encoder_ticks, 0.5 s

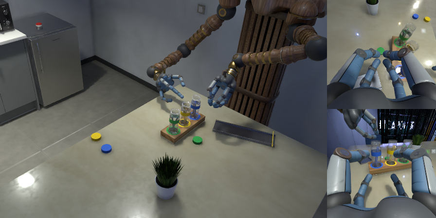R joints 84 37 -92 96 125 -62 49, 645 -174 129, 28 96 0, 68 -20 -70, 97, tips 0 -58 179, 59 0 179, 0 58 179, -59 -1 179. L joints 35 103 -116 133 31 -79 -103, 680 104 203, 78 2 -63, 50 -63 59, 18, tips 0 19 178, 18 0 177, 0 -18 177, -19 0 177. Torso joints 517. Base. Camera 1910 758 1123, -63 -51 -58, -66 75 6
3004,2466,1002,3145,3470,1340,2602,97,0,-58,179,59,0,179,0,58,179,-59,-1,179,2447,3225,731,3566,2397,1146,874,18,0,19,178,18,0,177,0,-18,177,-19,0,177,517,0,0,2048

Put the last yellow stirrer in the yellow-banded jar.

3003,2466,1003,3144,3470,1340,2602,98,0,-59,178,59,0,178,0,59,179,-59,0,179,2667,3279,734,3561,2606,1391,714,21,0,20,179,20,0,178,0,-21,178,-21,0,178,517,0,0,2048
